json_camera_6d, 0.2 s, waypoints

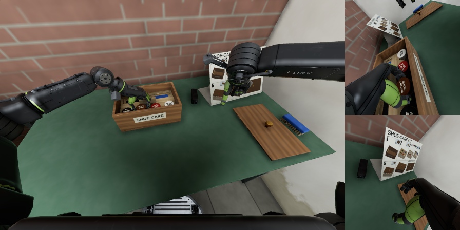R 235 -75 493, 2 66 75, 64 -59 50, 65, tips 15 7 124, 24 87 125, 6 87 125, -10 40 66, -21 39 60. L -160 -39 592, -1 66 75, -87 36 -33, 45, tips 16 -15 124, 24 -75 125, 7 -75 125, -10 -43 56, -22 -42 51. Base. Head 0 49. Camera 529, 0 -66 -75
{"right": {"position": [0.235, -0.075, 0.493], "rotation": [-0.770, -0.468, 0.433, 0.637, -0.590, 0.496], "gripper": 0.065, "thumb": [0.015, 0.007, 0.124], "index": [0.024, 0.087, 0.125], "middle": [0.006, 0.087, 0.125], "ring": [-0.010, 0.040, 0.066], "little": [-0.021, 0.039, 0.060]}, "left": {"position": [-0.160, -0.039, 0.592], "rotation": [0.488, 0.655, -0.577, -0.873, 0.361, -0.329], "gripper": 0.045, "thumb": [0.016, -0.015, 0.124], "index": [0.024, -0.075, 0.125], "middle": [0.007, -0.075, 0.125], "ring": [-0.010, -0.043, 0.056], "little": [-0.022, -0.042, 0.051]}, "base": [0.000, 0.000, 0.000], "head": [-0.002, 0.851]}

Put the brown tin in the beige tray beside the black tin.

{"right": {"position": [0.235, -0.075, 0.493], "rotation": [-0.770, -0.468, 0.433, 0.637, -0.590, 0.496], "gripper": 0.065, "thumb": [0.015, 0.006, 0.124], "index": [0.024, 0.087, 0.125], "middle": [0.006, 0.086, 0.125], "ring": [-0.010, 0.040, 0.066], "little": [-0.021, 0.039, 0.060]}, "left": {"position": [-0.160, -0.036, 0.593], "rotation": [0.489, 0.655, -0.577, -0.872, 0.361, -0.329], "gripper": 0.030, "thumb": [0.016, -0.033, 0.121], "index": [0.023, -0.067, 0.124], "middle": [0.006, -0.066, 0.123], "ring": [-0.010, -0.042, 0.056], "little": [-0.021, -0.042, 0.051]}, "base": [0.000, 0.000, -0.001], "head": [-0.002, 0.851]}
